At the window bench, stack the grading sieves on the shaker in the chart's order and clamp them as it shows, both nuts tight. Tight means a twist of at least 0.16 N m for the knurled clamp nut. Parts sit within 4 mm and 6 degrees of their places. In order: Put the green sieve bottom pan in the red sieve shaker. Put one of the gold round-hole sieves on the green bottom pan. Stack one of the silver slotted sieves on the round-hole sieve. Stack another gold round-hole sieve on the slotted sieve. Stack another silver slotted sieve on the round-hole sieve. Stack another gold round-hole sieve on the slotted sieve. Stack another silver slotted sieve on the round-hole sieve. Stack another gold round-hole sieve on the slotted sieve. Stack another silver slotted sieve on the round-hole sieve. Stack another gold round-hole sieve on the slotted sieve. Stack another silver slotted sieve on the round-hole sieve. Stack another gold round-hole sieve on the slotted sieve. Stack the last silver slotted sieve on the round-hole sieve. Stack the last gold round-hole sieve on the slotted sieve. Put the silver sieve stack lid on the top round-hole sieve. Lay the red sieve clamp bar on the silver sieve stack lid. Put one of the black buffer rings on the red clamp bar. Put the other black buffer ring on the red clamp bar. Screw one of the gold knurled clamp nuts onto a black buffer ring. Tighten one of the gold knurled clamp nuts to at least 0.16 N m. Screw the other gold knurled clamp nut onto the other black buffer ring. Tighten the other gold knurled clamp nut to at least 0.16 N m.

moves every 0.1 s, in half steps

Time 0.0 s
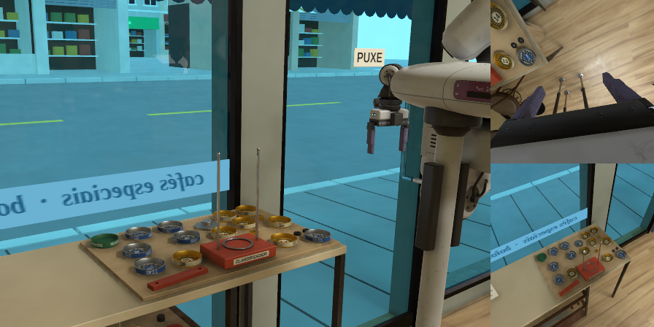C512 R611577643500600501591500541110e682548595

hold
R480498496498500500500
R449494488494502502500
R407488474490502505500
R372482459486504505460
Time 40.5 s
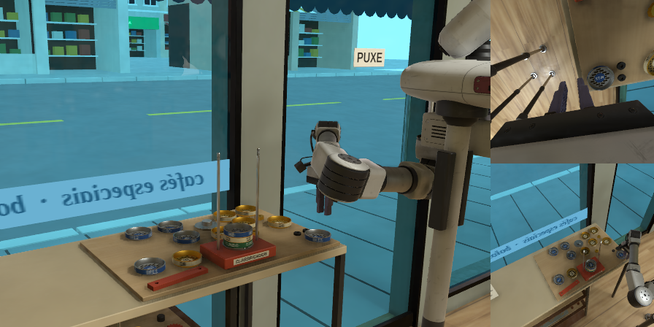C512 R559616609500600499442501581020e553568520

hold
hold
R488500527
R475504558
R465516583
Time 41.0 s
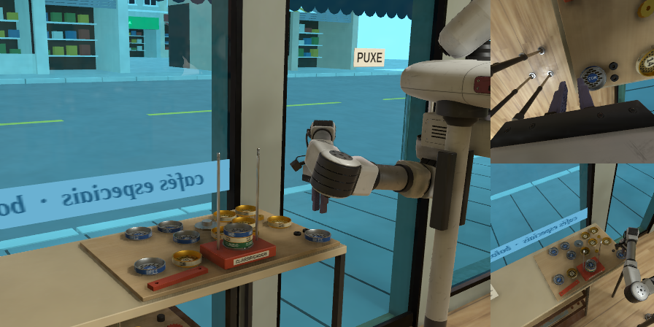C512 R556617616501600499442501581020e550567525

R462528594
R458532598
R458532598
R458532598
R458530598
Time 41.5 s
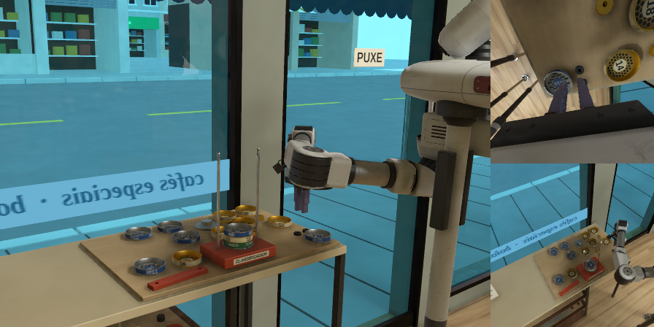C512 R546625641501600498442502581020e540569549

R458526598
R460524592
R470530569
R480534544
R492524521
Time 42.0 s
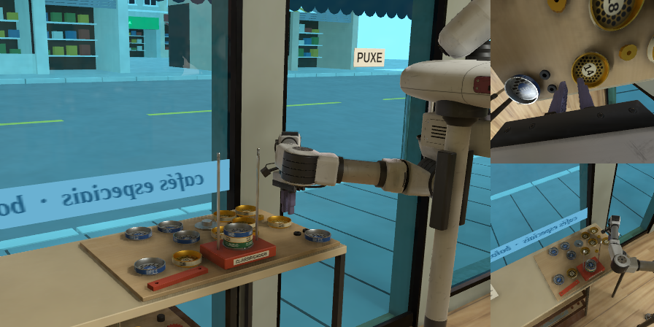C512 R538633658501600498442502581020e536572568

R497510506
hold
hold
R500500500
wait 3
R500502500
R500504500
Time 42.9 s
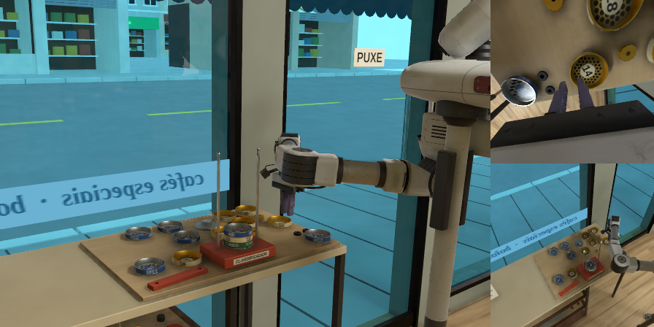C512 R538633658500600499442501581020e536573569

R500504500
hold
hold
R500520496
R498538494
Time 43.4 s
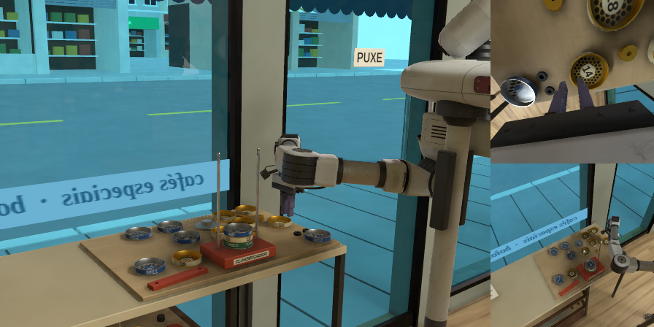C512 R538635658500600499442501581020e536574568

R498546494
R500536498
R500520500
R500506500
hold
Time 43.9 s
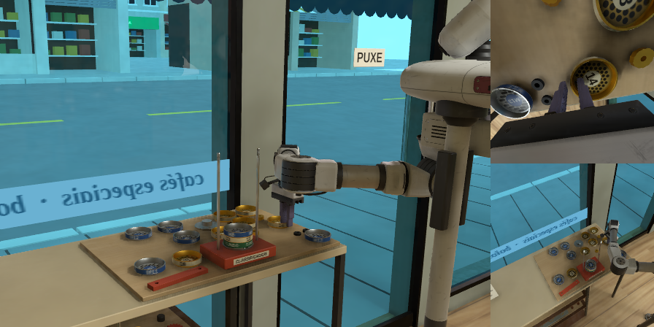C512 R537642657500600499442501581020e536577568

R500500500502500500480
hold
R500500500500500500500
hold
hold
